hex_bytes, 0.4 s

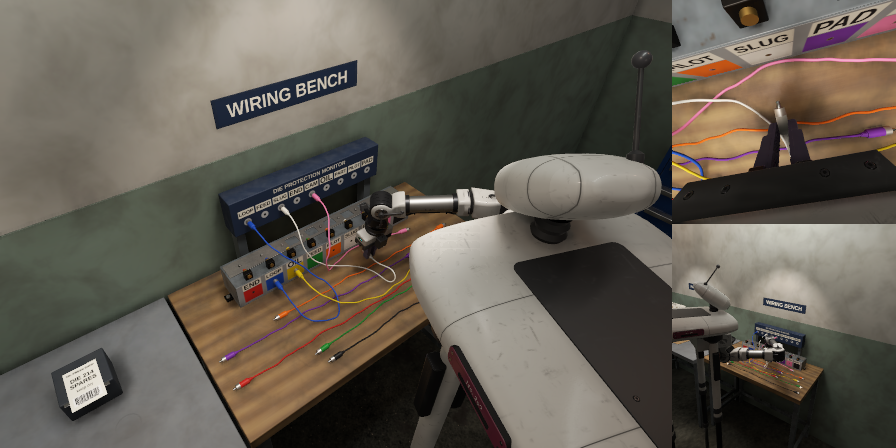R 101 955 966, -10 99 13, 80 0 60, 13. Base. Camera 1872, 0 65 76, 100 1 0

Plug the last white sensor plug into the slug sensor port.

84380683A800800800FF6800800800
